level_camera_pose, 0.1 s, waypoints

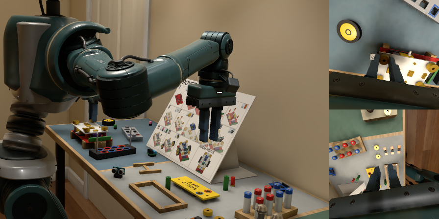R 115 251 939, 0 100 0, -82 0 -57, 19. L -272 393 1663, 0 100 0, 48 0 -88, 23. Base. Camera 471, 1 20 98, 100 -5 0
R529563485500600500418500443019 L432598666500600500548500412023 B500500500

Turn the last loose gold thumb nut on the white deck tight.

L432599666500600499539499408030
